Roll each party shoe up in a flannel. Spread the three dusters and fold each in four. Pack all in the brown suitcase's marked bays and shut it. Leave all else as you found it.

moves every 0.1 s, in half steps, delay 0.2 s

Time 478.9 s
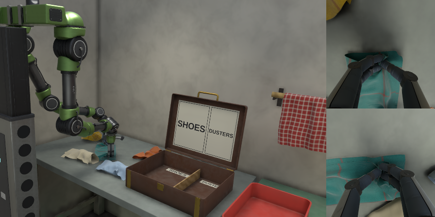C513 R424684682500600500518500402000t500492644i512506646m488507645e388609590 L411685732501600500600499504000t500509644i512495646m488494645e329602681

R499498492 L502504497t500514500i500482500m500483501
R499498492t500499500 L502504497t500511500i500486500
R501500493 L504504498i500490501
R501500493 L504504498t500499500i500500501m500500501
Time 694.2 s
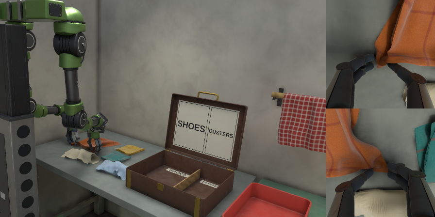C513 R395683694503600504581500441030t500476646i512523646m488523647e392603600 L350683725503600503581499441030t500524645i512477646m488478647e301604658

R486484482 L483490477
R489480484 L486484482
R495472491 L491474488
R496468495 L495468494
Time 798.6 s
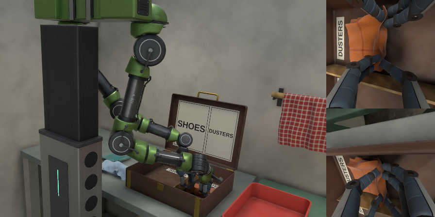C513 R562676559515596523444528422000t500492646i512511646m488507648e462600522 L542676573535593508444528422000t500507643i512492647m488488645e453584587

R491506488 L490504490
R493506489 L490504490
R491506488 L490506490
R491506488 L491506488
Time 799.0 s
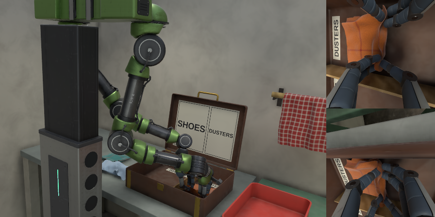C513 R561678557515596523444528422000t500492646i512511646m488507648e461600522 L541678571535594508443527422000t500507643i512492647m488488645e453584586

R491506488 L491506488
R491506488 L491504488
R491506488 L490504490
R493504489 L490504490
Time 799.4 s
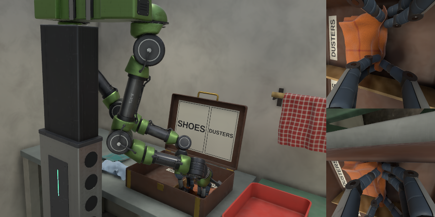C513 R560679555515596523444528422000t500492646i512511646m488507648e460600523 L540679569535594508443527422000t500507643i512492647m488488645e453585585

R495502491
R496500495 L494500495
L496500499
hold
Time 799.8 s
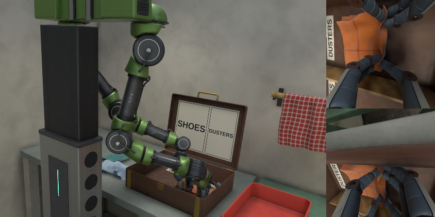C513 R559680553515596523444528422000t500492646i512511646m488507648e460600524 L539680568535594507443527422000t500507643i512492647m488488645e452585584

hold
Rt500515493m500486494 Lm500506498
Rt500508495i500497498m500493496 Lt500498498i500505497m500502499
Rt500495498i500505500m500506498 Lt500508501i500494499m500495501
Rt500486500i500510501m500514499 Lt500516502i500487499m500491501
Rt500484500i500511501m500516499 Lt500517503i500486500m500490502
Lt500511502m500493501
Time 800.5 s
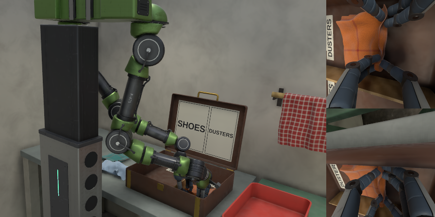C513 R559680553515596523444528422001t500492645i512512645m488507647e460600524 L539680568535594507443527422002t500508643i512491647m488488645e452585584

Rt500495500m500506500 Li500495500
Ri500501500 Lt500501500
hold
hold
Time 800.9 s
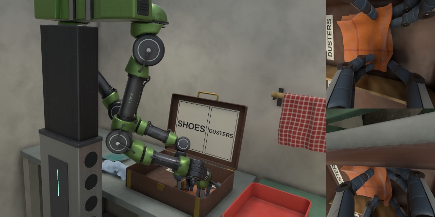C513 R559680553515596523444528422028t500477645i512522646m488522646e460600524 L539680568535594507443527422028t500523646i512478647m488479647e452585584

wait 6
L498498499
hold
hold
hold
R495496496 L495496496
R492494491 L492494491
R489492489 L489492489
R488488486 L487488487
R490484487 L490484487
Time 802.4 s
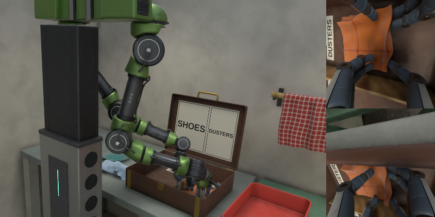C513 R558680553515596523444528422028t500477645i512522646m488522646e459600524 L539679567535593507443527422029t500523646i512478646m488478647e451586584

R490482490 L489482489
R492486494
R495492496 L495492496
hold
